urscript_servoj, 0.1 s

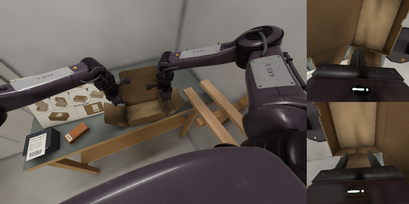R joints 98 39 -122 91 -62 5 55, 508 -229 83, 1 0 -100, 100 -7 1, 59. L joints 90 17 -105 80 -62 -1 66, 557 8 123, 16 -18 -97, -99 -7 -15, 3. Torso joints 753. Base. Head -20 54. Camera 121 -26 674, 55 -20 -81, -34 -94 0
servoj([1.7068, 0.6849, -2.1316, 1.5824, -1.0851, 0.0911, 0.9656]) # right
rq_move(117) # right
servoj([1.5765, 0.3003, -1.8302, 1.3899, -1.0779, -0.0120, 1.1605]) # left
rq_move(248) # left
set_torso([0.753])
set_base([0.000, 0.000, 0.0000])
set_head([-0.3511, 0.9481])

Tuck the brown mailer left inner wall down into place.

servoj([1.6861, 0.6667, -2.1388, 1.5561, -1.0765, 0.0956, 0.9607]) # right
rq_move(115) # right
servoj([1.5441, 0.3590, -1.7501, 1.4085, -1.1376, -0.0049, 1.3875]) # left
rq_move(155) # left
set_torso([0.752])
set_base([0.000, 0.000, 0.0002])
